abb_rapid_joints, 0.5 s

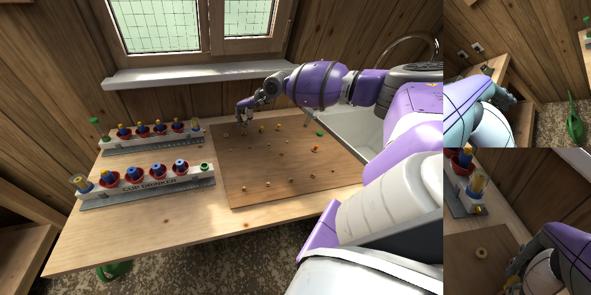R joints 120 89 -109 90 88 -39 3, 485 -510 79, 0 0 -100, 100 0 0, 6, tips 15 35 124, 25 55 126, 6 56 125, -10 41 61. L joints 126 89 -62 121 91 -92 32, 399 361 341, 0 0 -100, -100 0 0, 96, tips 15 12 123, 21 -106 124, 4 -106 125, -13 -107 122. Torso joints 430. Base. Head -44 44. Camera 146 -57 476, 52 -50 -70, -69 -72 0
T_ROB_R: MoveAbsJ [120.3,88.5,-108.8,90.3,88.0,-38.6,3.0], vmax, fine, tool0;
T_ROB_R: g_MoveTo 6.1;
T_ROB_R: Set_thumb [14.6,34.6,124.4];
T_ROB_R: Set_index [24.7,55.1,126.0];
T_ROB_R: Set_middle [6.2,56.4,125.5];
T_ROB_R: Set_ring [-9.7,40.6,60.5];
T_ROB_L: MoveAbsJ [126.3,88.9,-61.6,121.1,90.6,-91.8,32.1], vmax, fine, tool0;
T_ROB_L: g_MoveTo 96.0;
T_ROB_L: Set_thumb [15.1,12.0,123.1];
T_ROB_L: Set_index [21.1,-105.7,124.2];
T_ROB_L: Set_middle [4.0,-106.2,125.3];
T_ROB_L: Set_ring [-12.5,-106.9,121.5];
Set_torso [429.7];
Set_base [0.0,0.0,0.0];
Set_head [-43.8,44.0];

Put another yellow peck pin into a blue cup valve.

T_ROB_R: MoveAbsJ [121.5,85.1,-102.2,108.0,70.4,-50.2,30.4], vmax, fine, tool0;
T_ROB_R: g_MoveTo 0.0;
T_ROB_R: Set_thumb [16.7,47.6,120.4];
T_ROB_R: Set_index [22.7,48.1,123.0];
T_ROB_R: Set_middle [6.2,50.4,122.4];
T_ROB_R: Set_ring [-9.7,41.6,56.9];
